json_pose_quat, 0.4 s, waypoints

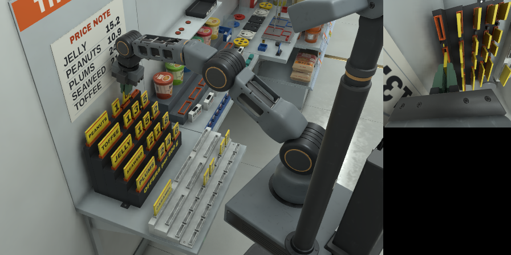R 693 114 1102, 19 6 -98, -93 -32 -20, 5. Base. Camera -229 786 1897, 51 -56 -66, -74 -67 0
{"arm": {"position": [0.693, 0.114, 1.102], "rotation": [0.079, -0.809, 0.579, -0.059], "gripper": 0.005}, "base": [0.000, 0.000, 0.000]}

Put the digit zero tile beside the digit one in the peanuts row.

{"arm": {"position": [0.696, 0.113, 1.095], "rotation": [0.081, -0.809, 0.579, -0.062], "gripper": 0.000}, "base": [0.000, 0.000, 0.001]}
